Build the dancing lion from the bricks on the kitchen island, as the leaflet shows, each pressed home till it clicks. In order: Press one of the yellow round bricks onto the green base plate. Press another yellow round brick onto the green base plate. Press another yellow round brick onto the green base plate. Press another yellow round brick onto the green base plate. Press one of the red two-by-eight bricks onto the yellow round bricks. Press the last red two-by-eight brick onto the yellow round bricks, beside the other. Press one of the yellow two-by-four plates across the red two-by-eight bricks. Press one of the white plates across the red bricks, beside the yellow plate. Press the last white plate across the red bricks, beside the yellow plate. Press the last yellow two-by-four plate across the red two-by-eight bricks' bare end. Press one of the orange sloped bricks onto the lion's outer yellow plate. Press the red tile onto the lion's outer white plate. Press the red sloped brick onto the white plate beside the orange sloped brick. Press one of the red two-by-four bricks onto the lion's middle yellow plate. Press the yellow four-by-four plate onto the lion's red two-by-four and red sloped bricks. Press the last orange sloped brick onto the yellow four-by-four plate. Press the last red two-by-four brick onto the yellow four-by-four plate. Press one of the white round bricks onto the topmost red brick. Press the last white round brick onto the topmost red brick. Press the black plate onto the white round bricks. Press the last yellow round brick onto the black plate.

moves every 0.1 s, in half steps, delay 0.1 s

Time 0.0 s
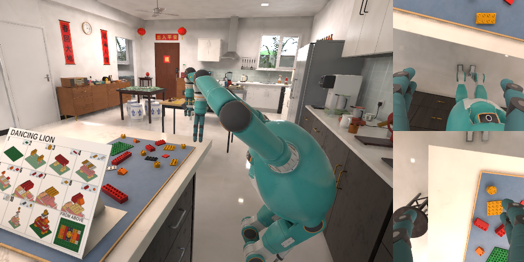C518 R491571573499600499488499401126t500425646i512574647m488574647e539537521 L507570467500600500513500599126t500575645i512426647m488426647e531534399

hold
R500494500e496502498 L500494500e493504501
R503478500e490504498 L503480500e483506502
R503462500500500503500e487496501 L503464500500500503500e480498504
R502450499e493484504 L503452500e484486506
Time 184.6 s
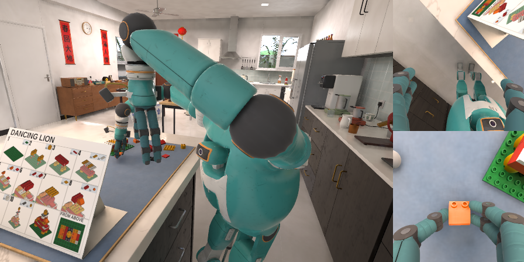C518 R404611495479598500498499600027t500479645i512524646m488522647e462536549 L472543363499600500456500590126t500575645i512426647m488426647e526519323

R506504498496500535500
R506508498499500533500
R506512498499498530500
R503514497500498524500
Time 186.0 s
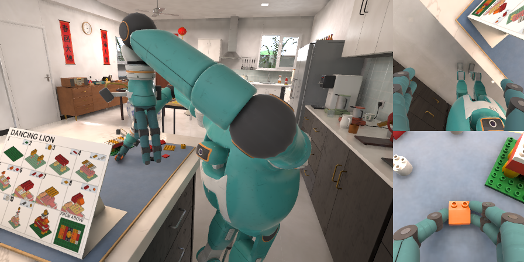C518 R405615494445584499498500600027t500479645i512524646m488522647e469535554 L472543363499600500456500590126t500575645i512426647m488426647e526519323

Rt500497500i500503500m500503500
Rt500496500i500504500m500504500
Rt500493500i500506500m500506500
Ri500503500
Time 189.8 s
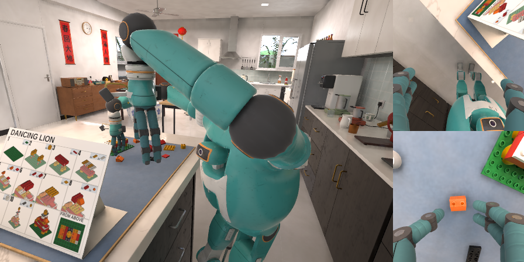C518 R404606494500600500505500600044t500469646i512530647m488530647e457536544 L472543363499600500456500590126t500575645i512426647m488426647e526519323

R497514500
R497524500
R497530500
R500532500
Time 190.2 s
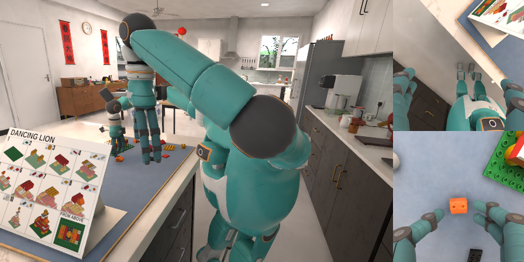C518 R403609493500600500505500600044t500469646i512530647m488530647e456537543 L472543363499600500456500590126t500575645i512426647m488426647e526519323

R500526500t500504500i500496500m500495500
R500518500t500505500i500495500m500494500
R500508500t500505500
R500502500t500505500i500495500m500494500
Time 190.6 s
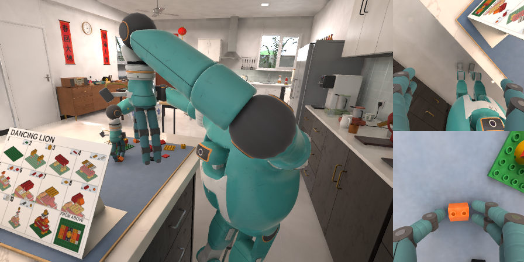C518 R403615493500600500505500600038t500472646i512527646m488527647e455538543 L472543363499600500456500590126t500575645i512426647m488426647e526519323

Rt500505500i500495500m500494500
Rt500505500i500495500m500494500
Rt500501500i500495500m500499499
Rt500506498i500496499m500494498
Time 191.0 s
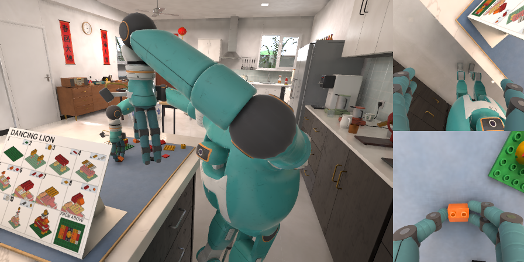C518 R403615493500600500505500600029t500477646i512522647m488522648e455539543 L472543363499600500456500590126t500575645i512426647m488426647e526519323

Rt500518493i500488496m500485495
Rt500528487i500480492m500477491
Rt500531485i500478491m500475490
Ri500478491
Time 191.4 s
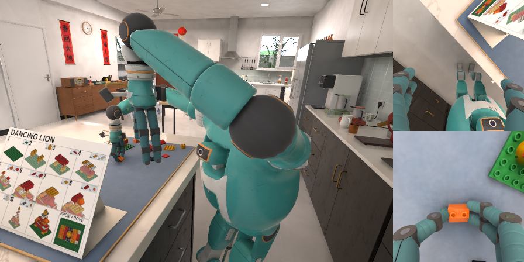C518 R403615493500600500505500600025t500479645i512521646m488521647e455539543 L472543363499600500456500590126t500575645i512426647m488426647e526519323

R500496500t500529486
R500488500t500523488i500497499m500465484
R498478504498498501500t500519491i500506504
R498472510498494501500t500513495i500510505m500468487
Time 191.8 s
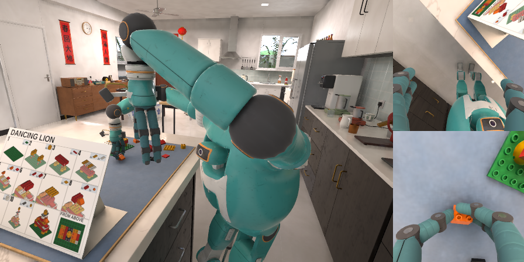C518 R403613494500600500505500600013t500486643i512505641m488526648e456538543 L472543363499600500456500590126t500575645i512426647m488426647e526519323

R496468517500488500500i500507503
R492466528502480499500i500501500
R490470538502474499500t500514494i500492496m500472489
R488474545500468500500
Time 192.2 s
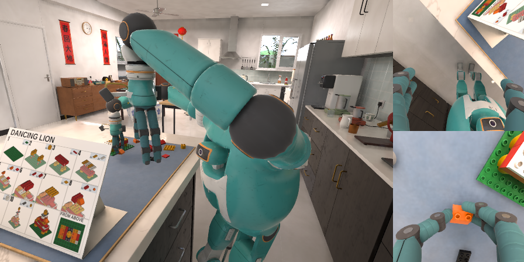C518 R402606498500600500493500600018t500484644i512512644m488525648e458536545 L472543363499600500456500590126t500575645i512426647m488426647e526519323

R487476549500464500500t500516493i500492497m500471488
R487476549499464498500t500517492i500497499m500470487
R487478549499464498500t500520491i500497499m500467486
R488478550502464499500
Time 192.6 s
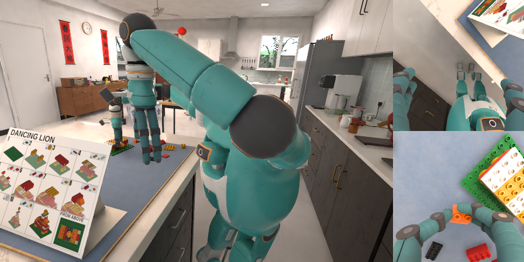C518 R399601509500600499468501595014t500484644i512506641m488524648e462535548 L472543363499600500456500590126t500575645i512426647m488426647e526519323

R488478550502464499500
R487478549500464500500t500521490i500497499m500466485
R487484549500464500500t500522490
R486488551500464500500t500522489m500465484
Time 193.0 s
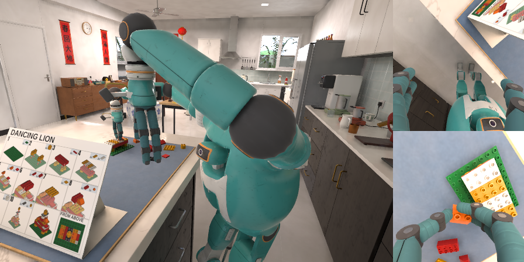C518 R397596520500600500443500582014t500484644i512505641m488524648e464534550 L472543363499600500456500590126t500575645i512426647m488426647e526519323

R486494551500464500500t500523489
R486500551500464500500i500497499m500464484
R486506551500464500500t500523488m500464483
R487508549500466500500t500524488i500497499m500463483
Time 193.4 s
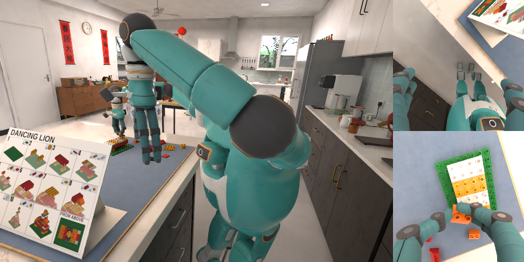C518 R394595531500600500423500564013t500484644i512504641m488524648e465534551 L472543363499600500456500590126t500575645i512426647m488426647e526519323

R490510540502472499500
R492512531502478499500
R493512519500486500500
R496510511500492500500
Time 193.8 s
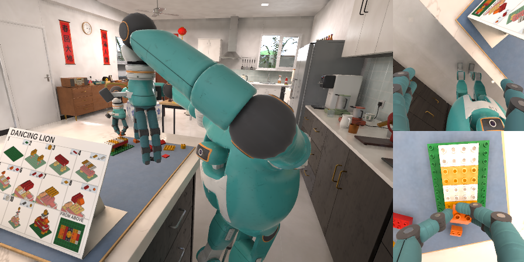C518 R392598539500600500412500548013t500484644i512504641m488524648e465535551 L472543363499600500456500590126t500575645i512426647m488426647e526519323

hold
Ri500499500m500462482
hold
R500500500
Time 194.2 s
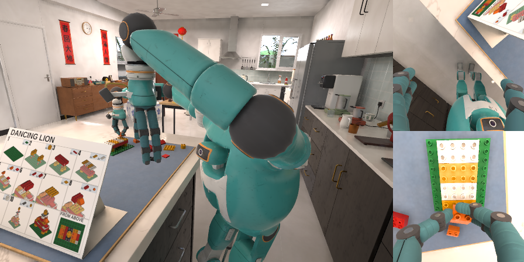C518 R391599540500600500411500546013t500484644i512504641m488524648e465536551 L472543363499600500456500590126t500575645i512426647m488426647e526519323

hold
R500500500501496502500
R502500499503490503500
R503500495504484502500
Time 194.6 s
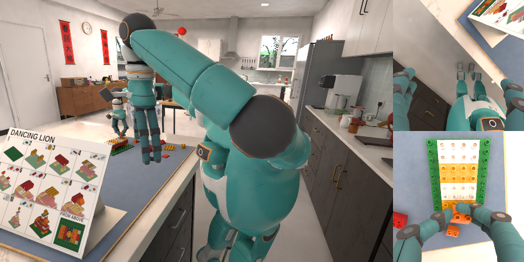C518 R391599540499600501410499544013t500484644i512504642m488524648e465535551 L472543363499600500456500590126t500575645i512426647m488426647e526519323

R505502493507478502500
R503506495507478502500
R502508496504482502500
R502510496501488502500
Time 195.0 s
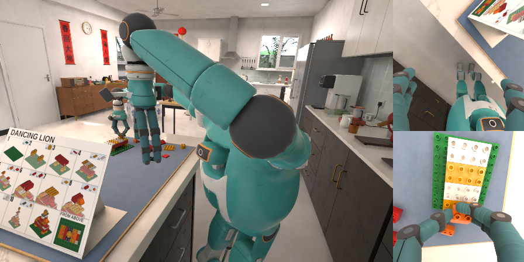C518 R392600539497600505405496530013t500484644i512504642m488524648e466535552 L472543363499600500456500590126t500575645i512426647m488426647e526519323

R502508499501494502500
R501506502
hold
hold
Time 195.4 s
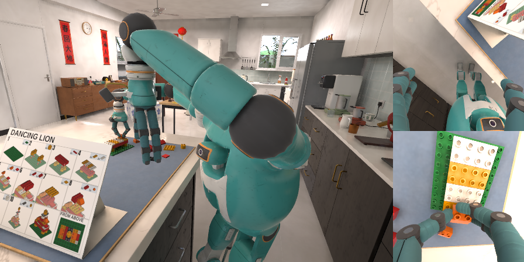C518 R392601539496600506404495526013t500484644i512504642m488524648e466535552 L472543363499600500456500590126t500575645i512426647m488426647e526519323

hold
hold
R500500500501500502500
R499502498504502502500t500523489i500499500m500462481
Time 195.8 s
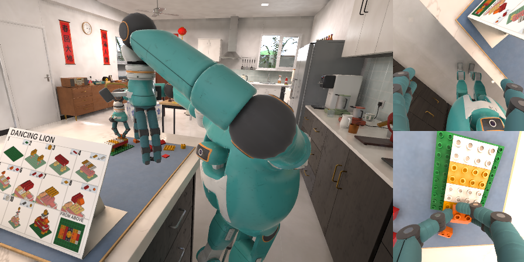C518 R392601539496600506404495526013t500484644i512504642m488524648e466535552 L472543363499600500456500590126t500575645i512426647m488426647e526519323

R502506499
R502510499501500502500
R500508500
R500510500
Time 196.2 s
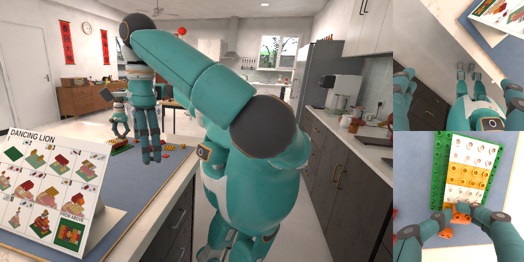C518 R392602539495600508404493527013t500484644i512504642m488524647e467535552 L472543363499600500456500590126t500575645i512426647m488426647e526519323

hold
hold
hold
hold
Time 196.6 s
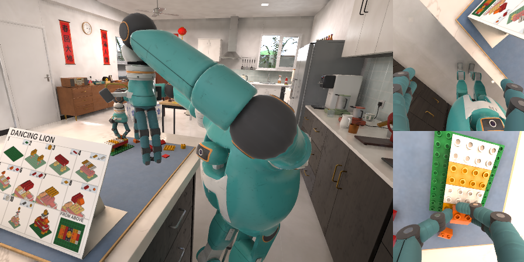C518 R392602539495600508404493527013t500484644i512504642m488524647e467535552 L472543363499600500456500590126t500575645i512426647m488426647e526519323

R500512503
R500516503497500500500
R500522503496500501500
R501528502496500501500
R501534502496500501500t500525487i500494496m500469489
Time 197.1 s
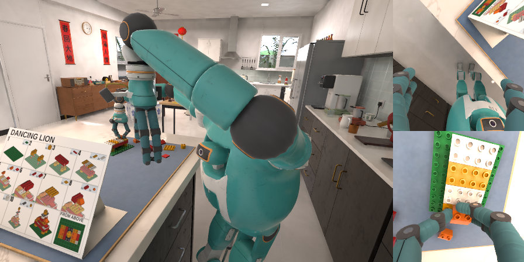C518 R392603539494600506404492527013t500484644i512504642m488524647e467535553 L472543363499600500456500590126t500575645i512426647m488426647e526519323

R498538501
R498534501
R497530503
R497520503
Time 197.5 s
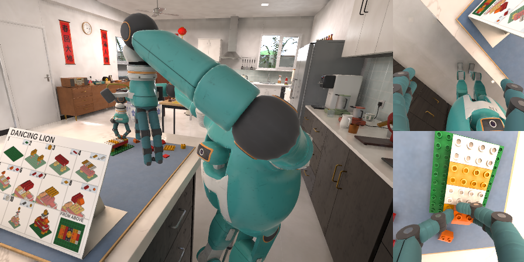C518 R393603539492600505404491528012t500486642i512505641m488526647e468535553 L473543362499600500456500590126t500575645i512426647m488426647e526519323

R497512503
R497508503
hold
R498508501
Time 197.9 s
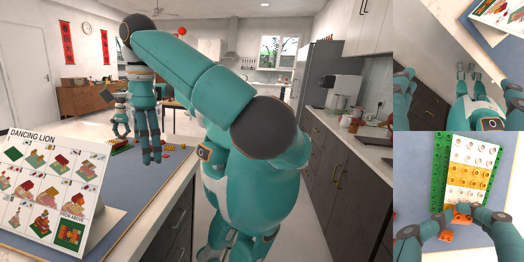C518 R393603539493600505404492528012t500486643i512504641m488526647e468535553 L472543363499600500456500590126t500575645i512426647m488426647e525519323

hold
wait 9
R498508501
Rt500519491i500495498m500475492 L500502500t500496500i500504500m500504500
Rt500507497i500498499m500491498 L506508498500496500500t500488500i500512500m500512500
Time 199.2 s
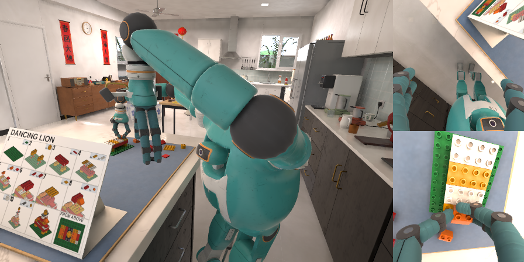C518 R392603539493600505404491528013t500485643i512504641m488526648e468535554 L472543363499600500456500590126t500575645i512426647m488426647e526519323

R498506501t500499500i500501500m500501500 L513518494500492500500t500488500i500512500m500512500e524496488
Rt500498500i500502500m500502500 L524532488500486500500t500490500i500511500m500511500e544488480
R498504501t500497500i500504500m500503500 L537542481500480500500t500493500i500511500m500511500e564486473
R498502501t500496501i500505501m500504500 L550556475502476499500t500494500i500511500m500511500e576488471
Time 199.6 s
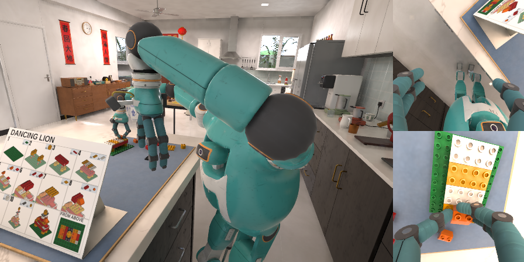C518 R392603539493600505404492527016t500484643i512505641m488528648e468535554 L476548361499600499449500586104t500562646i512440647m488440647e531518321

R498496501t500486502i500522504m500508499 L557566471502472499500t500495500i500511500m500511500e580502467
R501486502t500483502i500527505m500505499 L560572472502468499500t500494500i500511499m500511499
R500474500498502501500t500487502i500527504m500500499 L559570470502468499500t500493499i500511494m500511494
R500466503497508500500t500496501i500510502m500497500 L553560473500472500500t500492500i500512490m500512490
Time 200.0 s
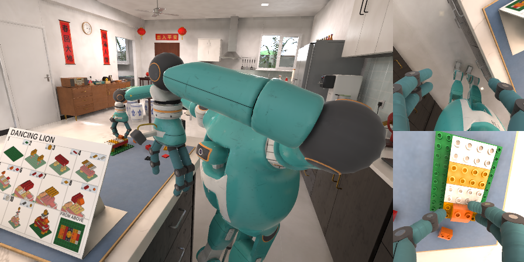C518 R392601539493600504404492527043t500470645i512526645m488534647e468534553 L489562355500600500431500573084t500555646i512454646m488454646e547519314

R501468507499516498500i500501501m500497500 L544550478499478498500t500491499i500513485m500513485
R501476510499524498500i500496500 L531536487500484497500t500491496i500511489m500511489
R501486513499530498500 L519524491502490499500t500491492i500503493m500503493
R502494514499534498500 L509512495t500491489i500502498m500502498
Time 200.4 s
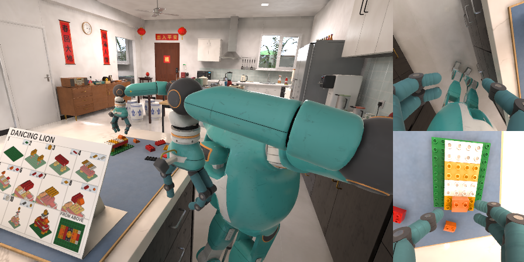C518 R393595540494600504409493541046t500468646i512531647m488531647e469533554 L497572350500600500421500561057t500544644i512470632m488470632e559523310

R503498516499536498500 Lt500488487
R503498516497536497500 Lt500489497i500505499m500505499
R502498514496538498500 Lt500502503i500501500m500501500
R502500514497538500500 Lt500502500
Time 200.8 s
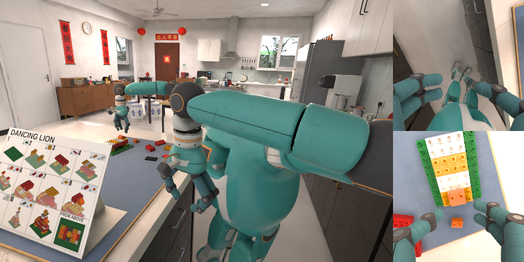C518 R393594544497600503423496564045t500468646i512531646m488531647e469533554 L498573350500600500421500561042t500530633i512472630m488472630e560523309

R503498516499536498500 Lt500500495
R503498516497536497500 Lt500497494
R502498514497536497500 Lt500497498i500503499m500503499
R502498514499532498500 Lt500492498i500508497m500508497
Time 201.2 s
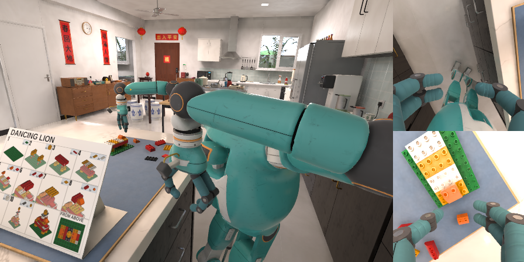C518 R394593547499600501444499583045t500468646i512531646m488531647e469534554 L498573350500600500421500561043t500531630i512471631m488471631e560523309

R502498511499526498500 Lt500499500i500499500m500499500
R502500509500518500500 Li500497501m500497501
R501500504500512500500 Lt500503500
hold
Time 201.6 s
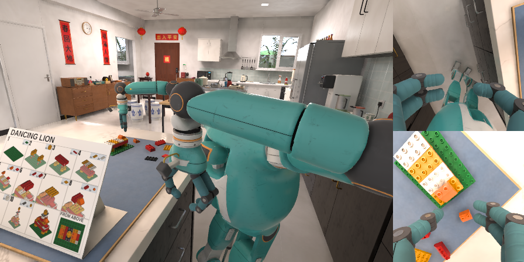C518 R394593549500600500459500591045t500468646i512531646m488531647e469534554 L498573350500600500421500561040t500529630i512472630m488472630e560523309

hold
hold
B499500497
B495501489
B489502478
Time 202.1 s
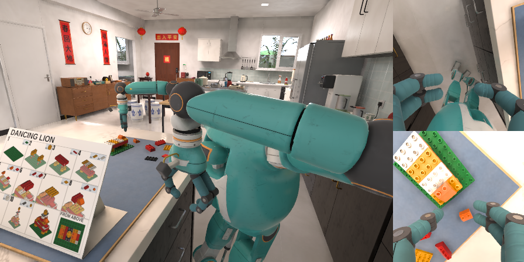C518 R395593550500600500461500592045t500468646i512531646m488531647e469534554 L497573350500600500421500561042t500530629i512471630m488471630e560523309

B483503466
B478503455
B474504446
B470506438
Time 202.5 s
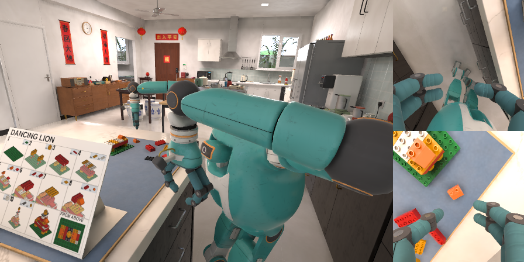C518 R412593566500600500470500595045t500468646i512530646m488531647e487534563 L495573357500600500427500568042t500530629i512471630m488471630e554523311

B467507431
B465507427
B464507424
B464507423
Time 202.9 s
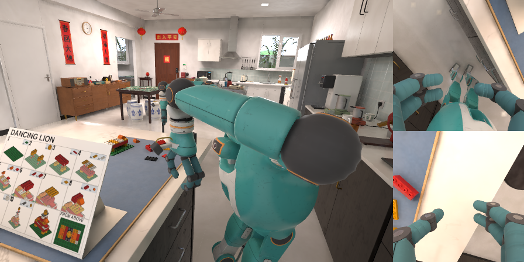C518 R455593594500600500490500600045t500468646i512530646m488531647e527534576 L494573373500600500442500582042t500530629i512471630m488471630e541523316

B464508424
B465507427
B467507431
B470506437
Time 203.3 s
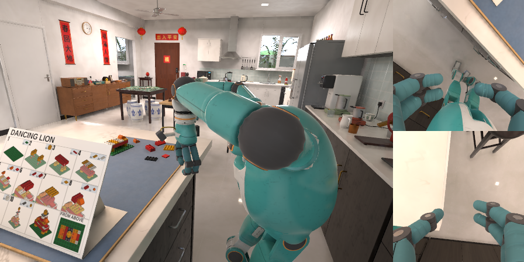C518 R508593615500600500513500599045t500468646i512530646m488531647e574534581 L495573391500600500463500593042t500530629i512471630m488471630e528523324

B474505445
B479504455
B484503465
B489501476
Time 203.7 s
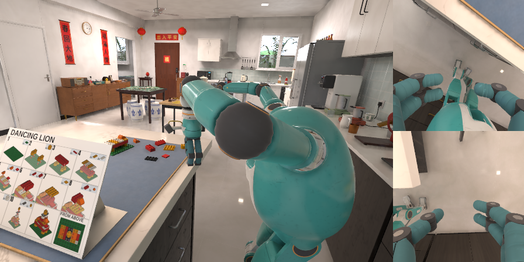C518 R550593622500600500530500595045t500468646i512530646m488531647e609534577 L499573403500600500479500598042t500530629i512471630m488471630e520523332

B494500488
B500500494
B506501489
B512502477
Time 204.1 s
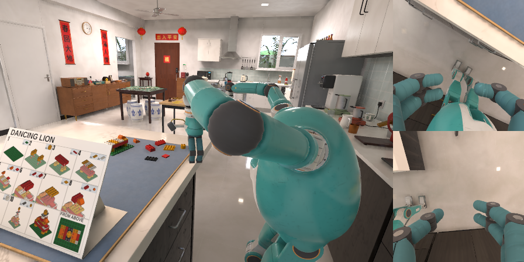C518 R562593623500600500535500594045t500468646i512530646m488531647e619534575 L501573407500600500484500599042t500530629i512471630m488471630e518523335

B518502464
B523502453
B528502444
B532502437
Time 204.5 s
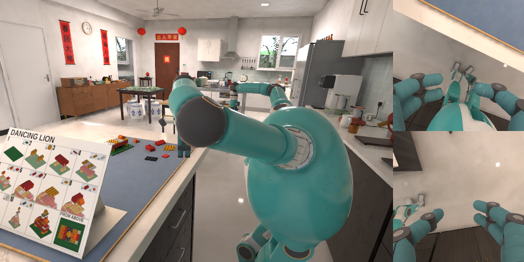C518 R573593628500600500544500590045t500468646i512530646m488531647e625534574 L490573419500600500494500600042t500530629i512471630m488471630e501523345

B535502431
B536502427
B537502424
B538502423
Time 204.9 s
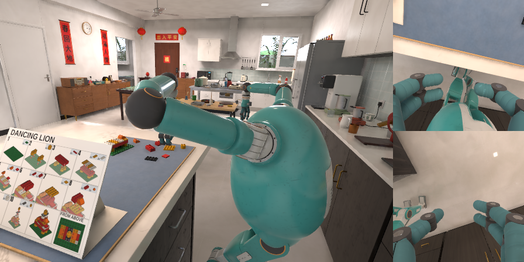C518 R598593633500600500561500579045t500468646i512530646m488531647e638534570 L474573446500600500515500599042t500530629i512471630m488471630e469523372

B538502424
B536502427
B534502432
B530502439
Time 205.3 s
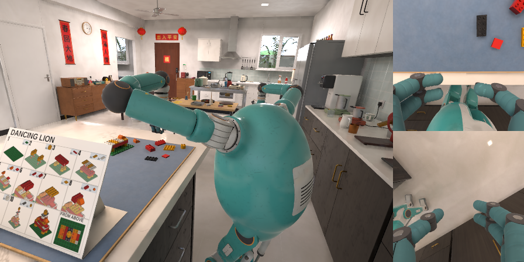C518 R627593633500600500578500563045t500468646i512530646m488531647e652534563 L463573479501600500537500593042t500530629i512471630m488471630e441523408

B526501448
B521501458
B516501468
B510501479
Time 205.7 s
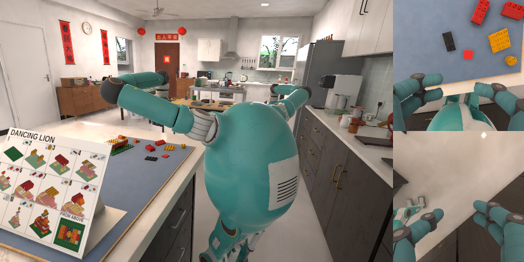C518 R647593629500600500587500549045t500468646i512530646m488531647e660534556 L461573504500600500552500586042t500530629i512471630m488471630e427523438

B504501491
hold
hold
hold
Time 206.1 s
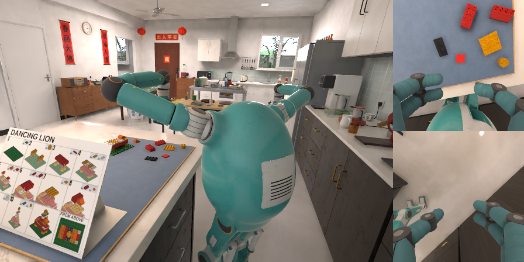C518 R652593628500600500589500546045t500468646i512530646m488531647e662534554 L461573510500600500555500584042t500530629i512471630m488471630e425523445

hold
L501502502
L501510502
L504540502
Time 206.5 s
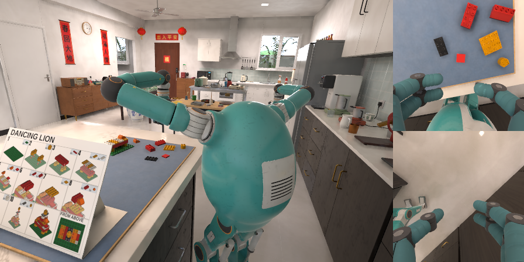C518 R652593628500600500589500546045t500468646i512530646m488531647e662534554 L461573510500600500555500584042t500530629i512471630m488471630e425524444

L504568502
L501572502
L500562500
L502558499
